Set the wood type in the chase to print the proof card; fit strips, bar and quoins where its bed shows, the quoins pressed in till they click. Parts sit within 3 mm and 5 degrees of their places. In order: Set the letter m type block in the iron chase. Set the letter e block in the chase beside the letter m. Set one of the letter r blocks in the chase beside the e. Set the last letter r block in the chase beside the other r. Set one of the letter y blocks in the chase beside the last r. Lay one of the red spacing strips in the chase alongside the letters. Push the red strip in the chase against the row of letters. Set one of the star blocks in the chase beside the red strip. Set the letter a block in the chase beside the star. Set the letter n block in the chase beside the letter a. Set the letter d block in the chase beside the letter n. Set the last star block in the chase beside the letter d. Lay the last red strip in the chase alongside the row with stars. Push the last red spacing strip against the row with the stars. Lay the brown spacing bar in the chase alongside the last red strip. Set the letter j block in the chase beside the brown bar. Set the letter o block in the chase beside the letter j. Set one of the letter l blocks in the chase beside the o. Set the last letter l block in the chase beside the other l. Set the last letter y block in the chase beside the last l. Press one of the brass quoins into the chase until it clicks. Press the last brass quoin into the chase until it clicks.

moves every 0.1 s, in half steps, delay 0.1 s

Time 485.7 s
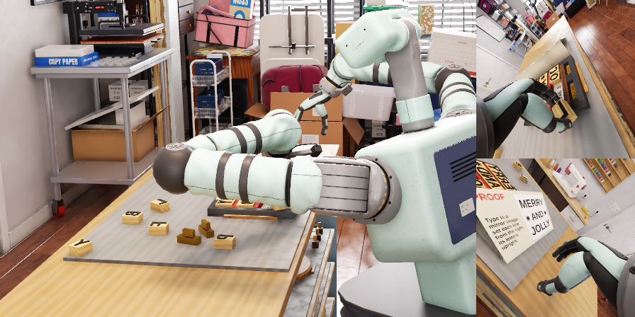C514 R550619776500600500401500512053t513506604i518572605m503572606e636582739 L520633683501600498540498409035t513488605i518439605m503440605e474589611

L493496568503392503500
L492496564501398503500
L492496553501416503500
L494496538501436503500
L496496520501460503500
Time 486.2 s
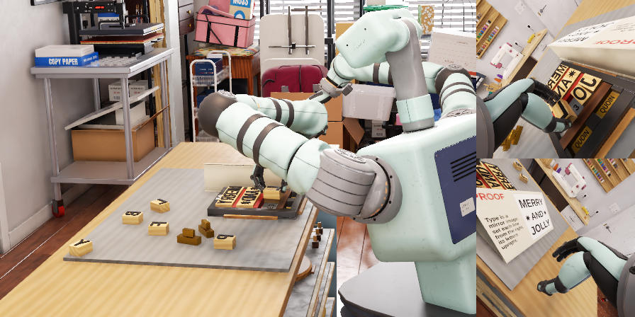C514 R550619777500600500401500512053t513506604i518572605m503572606e636582739 L518633700501600500595499470035t513488605i518439605m503440605e496573635

L499496508502482501500
L499496502502494501500t500488498
hold
hold
hold
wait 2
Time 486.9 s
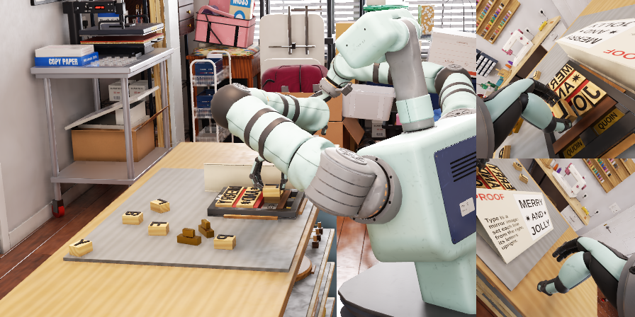C514 R550619777500600500401500512053t513506604i518572605m503572606e636582739 L518633701500600500598500478035t513488605i518439605m503440605e499572637

L500496494
hold
hold
hold
L498502499494504500500
L496506500489508500500e497524507
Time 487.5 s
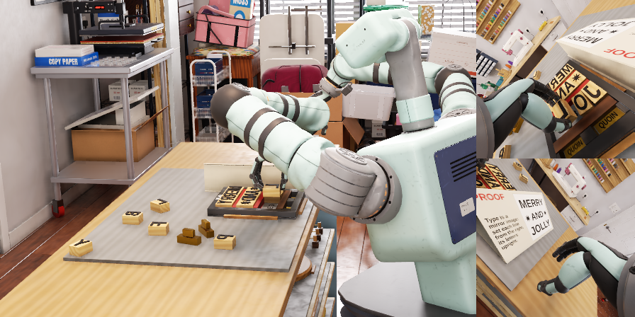C514 R550619776500600500401500512053t513506604i518572605m503572606e636582739 L518634701500600498597500477035t513488605i518439605m503440605e498572637

L496510500491506501500
L500512500497502501500
L503512503
L503510508
L502508507
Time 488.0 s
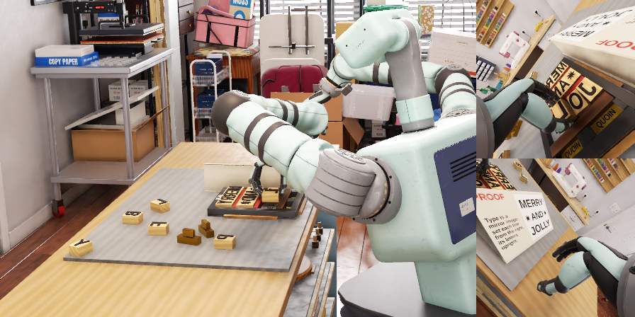C514 R550619776500600500401500512053t513506604i518572605m503572606e636582739 L518637703499600495597499475035t513488605i518439605m503440605e499576639

L501504503
Lt499489499m501506498
L501498498
hold
Lt501488498i500506499m500506498
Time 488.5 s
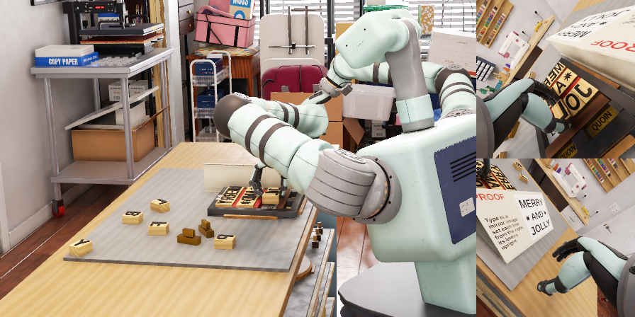C514 R550619776500600500401500511053t513506604i518572605m503572606e636582739 L518639704499600495597499475035t512488605i518440605m504440605e499577639

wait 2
L501498496t500494499i500503499m500503499
Lt499500500i499500500m501500500
Lt500501500i500499500m500499500
L499496497t500501500i500498500m500498500
L497486497t500502500i500498500m500498500
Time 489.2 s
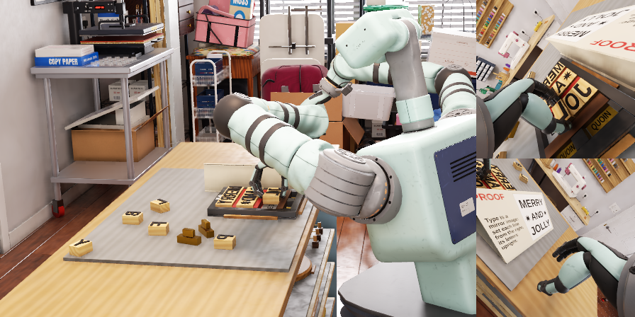C514 R550619776500600500401500512053t513506604i518572605m503572606e636582739 L518639703499600495597499475038t512490604i518439605m504439605e499577639

L491476496500502500500t500503500i500497500m500497500
L467476496500508500500t500507500i500490500m500490500
L439482498502516501500t500504500
L405492497503526499500t500501500
L381496497504532500500
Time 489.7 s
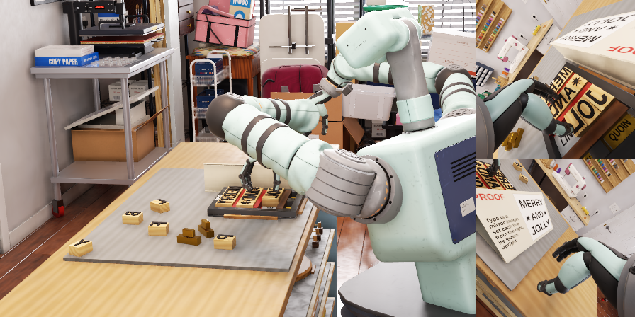C514 R550619776500600500401500511053t513506604i518572605m503572606e636582739 L508634704499600495594499466053t512495604i518429605m504429605e490580632

L368498496504534500500
L367498495504534500500
L368496496504534500500
L370496497504534500500
L380498499503532499500
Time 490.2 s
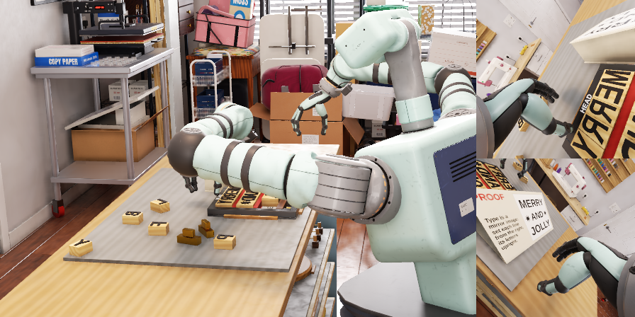C514 R550619776500600500401500512053t513506604i518572605m503572606e636582739 L472634703500600498578499438054t512494604i518428605m504428605e475592614

L396500498503528499500
L431506497504518501500
L467510498504510501500
L490504498
hold
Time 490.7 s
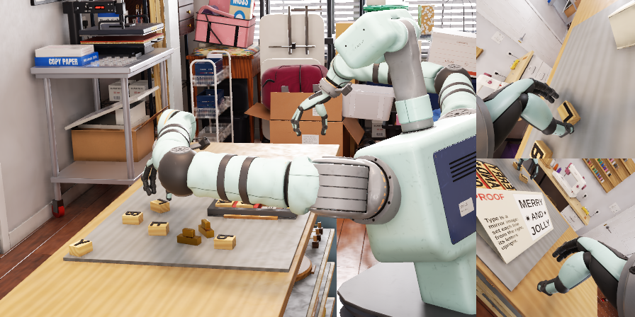C514 R550619776500600500401500512053t513506604i518572605m503572606e636582739 L451637703500600500566500425054t512494604i518428605m504428605e474597610

hold
hold
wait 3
L503496499
hold
hold
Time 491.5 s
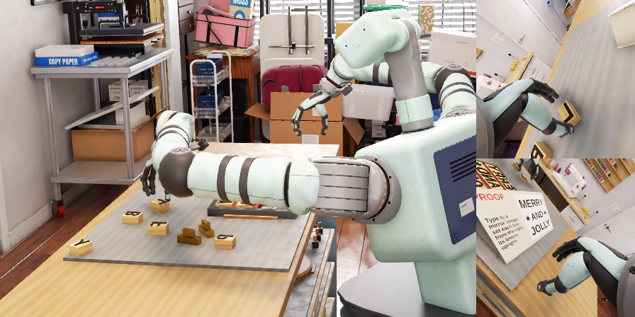C514 R550619776500600500401500511053t513506604i518572605m503572606e636582739 L452636703500600500566500425054t512494604i518428605m504428605e474597611

hold
L501510496t500494500i500505500m500505500
L501522496
L501520496i500505500m500505500
L501512498t500495500i500505500m500505500
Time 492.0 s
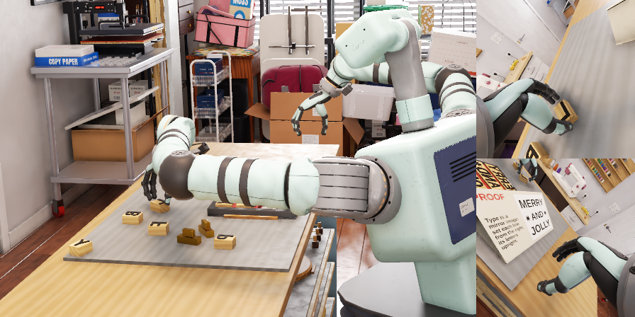C514 R550619776500600500401500512053t513506604i518572605m503572606e636582739 L452640703500600500566500425044t512489604i518433605m504433605e474599610

Li500505500m500505500
Lt500496500i500505500m500505500
L501496496t500501500i500505500m500505500
Lt500498500i500501500m499500500
Lt501492499i500503499m500500499
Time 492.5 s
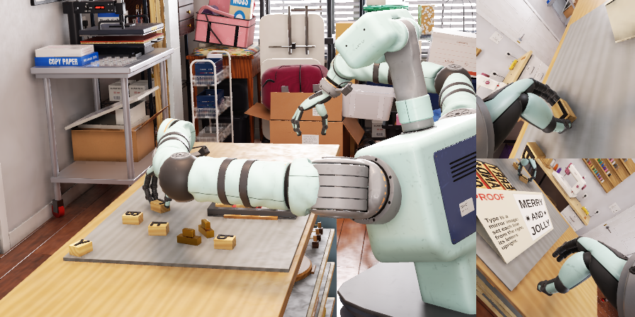C514 R550619776500600500401500512053t513506604i518572605m503572606e636582739 L452641703500600500566500425038t512488605i518438606m503437605e474599611

L503494497t501487498i500504499m500501499
L513482494500496500500i500506499m500503499
L531468493500490500500t501489498i500508498m500505499
L569456488500480500500
L607454484498472499500i499508499
L630470480498464499500
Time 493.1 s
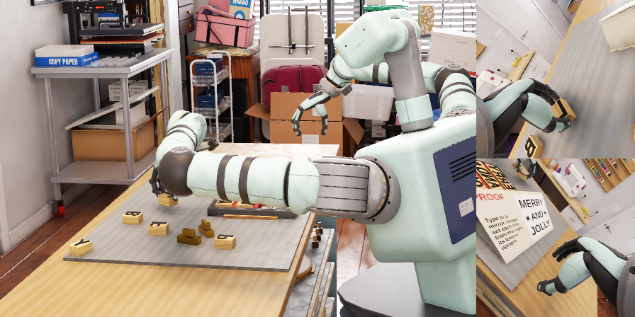C514 R549619776500600500401500512053t513506604i518572605m503572606e636582739 L463634702500600500574500432036t513486604i518438605m504437605e474593611

L641486480501460498500
L645496479501460498500e540448558
L644498479498460499500
L637496478498460499500
L624498480498464499500
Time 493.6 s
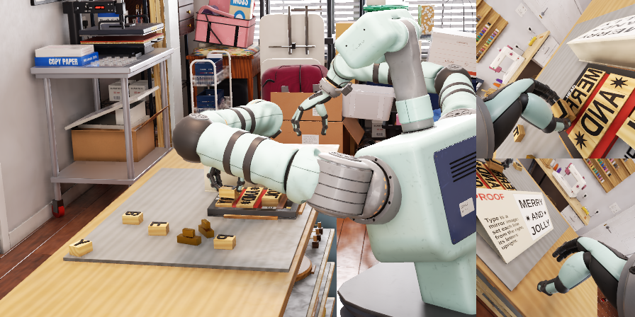C514 R550619777500600500401500512053t513506604i518572605m503572606e636582739 L501632697500600501593501463036t513486604i517438605m503438605e486577626

L583502485498476499500
L542504491498488499500
L517502494
Lt500489499
hold
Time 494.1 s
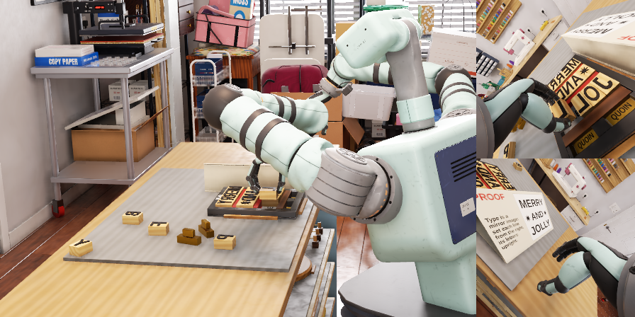C514 R549619776500600500401500511053t513506604i518572605m503572606e636582739 L517633695499600500598501478035t513486604i517438605m503438605e495571633

hold
L501502498
L501508498503502499500
L501512498
L501512498
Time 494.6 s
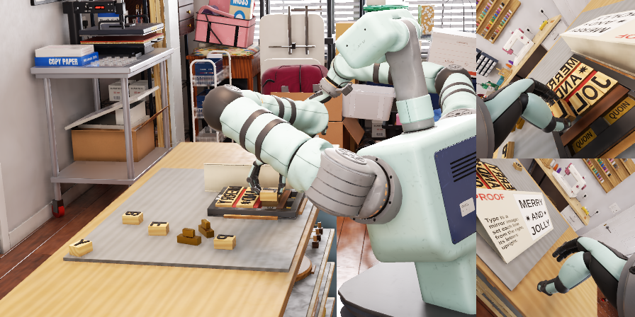C514 R550619777500600500401500512053t513506604i518572605m503572606e636582739 L517635695500600501597500477036t512486605i517438605m503438605e494573633

L502512501
L500510504
L501506503
L501504498
hold
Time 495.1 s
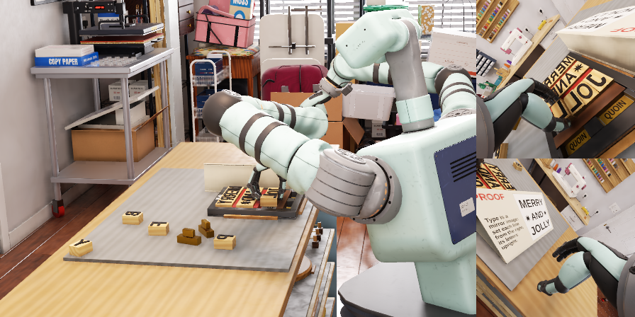C514 R550619777500600500401500512053t513506604i518572605m503572606e636582739 L517638697500600501597500477036t512486605i517438605m503438605e494575634

hold
L501498498
hold
Lt500491499i500505499m500503500
Lt500497500i500502500m500501500
L500498496t500501500i500499500m500499500
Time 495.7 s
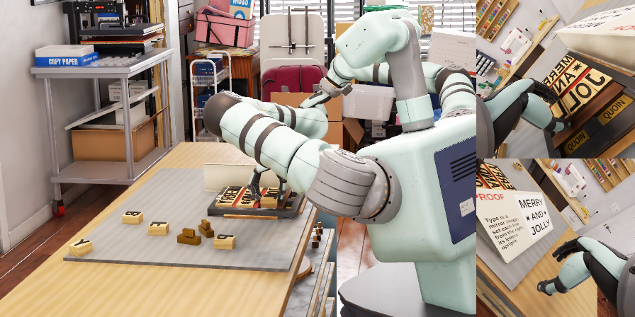C514 R550619777500600500401500512053t513506604i518572605m503572606e636582739 L517639697500600501597500477036t512486605i517438605m503437605e494575635

Lt500501500i500499500
L499496497t500502500i500498500m500498500
L497484497500502500500t500502500i500497500m500497500
L492472493500506500500t500505500i500494500m500493500
L477472482499514502500t501506500i500492500m500493500
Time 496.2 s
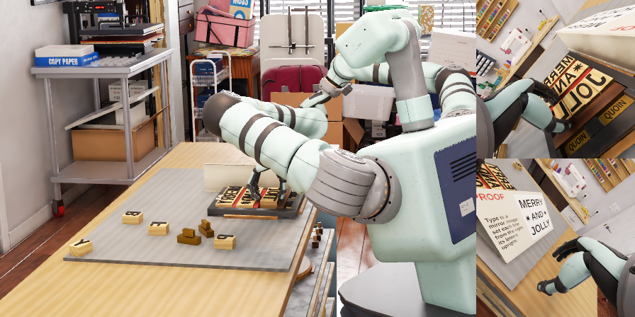C514 R550619777500600500401500512053t513506604i518572605m503572606e636582739 L516637696500600501597500476042t512489605i517435606m503435605e493574633

L457476473499524502500t501504500i500494500e448520452
L431486458497538501500
L410494445495548502500
L394498435495556502500m500499500
L385498432494564504500
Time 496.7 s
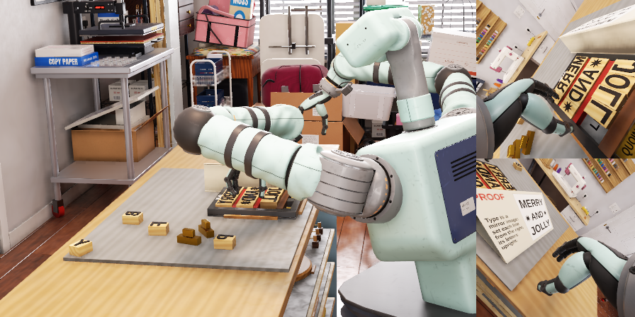C514 R550619776500600500401500511053t513506604i518572605m503572606e636582739 L499633686499600498584500445053t513494605i518428606m503429605e474584608

L382498428495566507500
L380498428495568507500
L381498426495568507500
L380498428497568507500
L380498428499568508500
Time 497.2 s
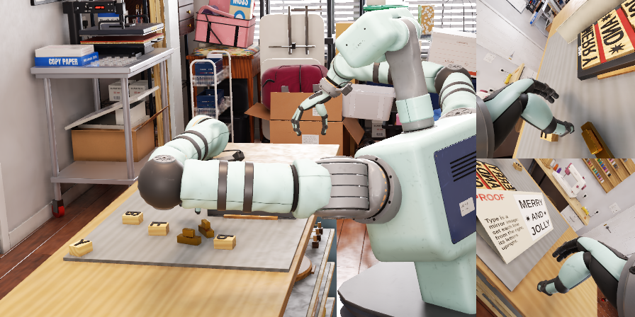C514 R550619776500600500401500511053t513506604i518572605m503572606e636582739 L466633666492600497535500406053t513494605i518428606m503428605e469593569

L380496428499568508500
L379496429501568509500
L383498431501566509500
L392498435501562509500
L405498441501556509500
